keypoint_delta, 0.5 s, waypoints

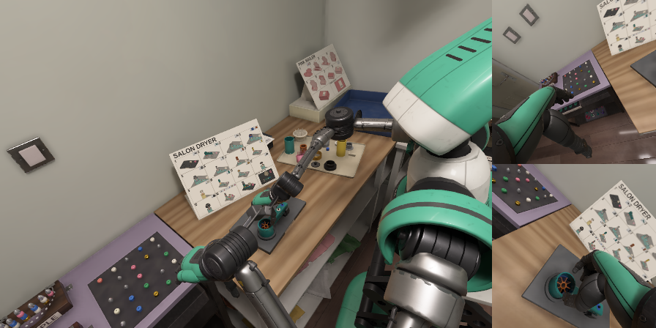R -36 704 610, 1 100 0, -81 1 59, 29, tips 15 17 124, 15 77 126, 7 44 74, -10 41 66, -21 39 59. L -150 521 294, 0 100 0, 85 0 -52, 96, tips 15 12 123, 21 -106 124, 4 -106 125, -13 -107 122, -28 -104 102. Base. Camera 799, -9 59 80, 99 15 0

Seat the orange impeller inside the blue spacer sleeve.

R500488500504500497496500503t500500500i500500500m500499499r500500500l500500500 L500500500 B500500500
